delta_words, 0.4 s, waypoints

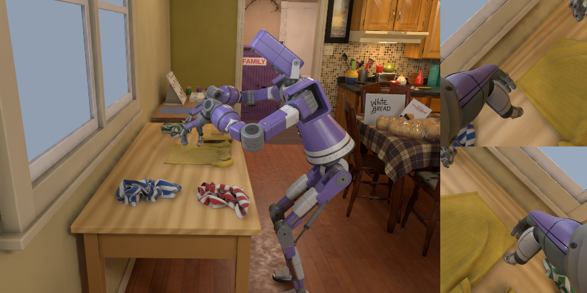R -125 526 2024, -2 100 -1, -96 -2 -29, 47, tips 15 16 124, 21 78 125, 4 78 125, -13 78 122. L -123 526 1716, -2 100 1, 96 2 -29, 47, tips 15 -16 124, 21 -78 125, 4 -78 125, -12 -79 122. Base. Camera 1450, 1 30 95, 100 -2 0

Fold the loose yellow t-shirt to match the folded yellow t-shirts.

R left 83 down 66 away 1 cw 15 tipleft 2 open 1t500501500i500499500m500500500r500500500 L left 94 down 67 away 38 ccw 12 tipleft 2 close 1t500500500i500500500m500500500r500500500 B500500500
